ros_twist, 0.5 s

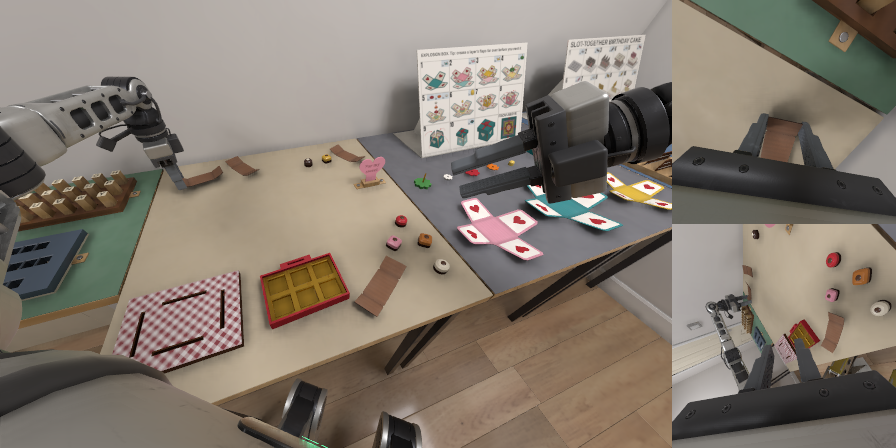R 410 -67 1008, 0 82 -57, 0 -57 -82, 30. L 474 580 827, 0 0 -100, 64 77 0, 43. Base. Head 17 46. Camera 117 24 1181, 66 21 -72, 30 -95 0

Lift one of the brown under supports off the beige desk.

right_twist: {linear: {x: 0.000, y: 0.000, z: 0.000}, angular: {x: 0.00, y: 0.00, z: 0.00}}
right_gripper: {position: 0.030}
left_twist: {linear: {x: -0.024, y: -0.123, z: 0.086}, angular: {x: -0.14, y: 0.00, z: 0.14}}
left_gripper: {position: 0.041}
cmd_vel: {linear: {x: 0.000, y: 0.000}, angular: {z: 0.000}}
head: {pan: 0.00, tilt: 0.00}
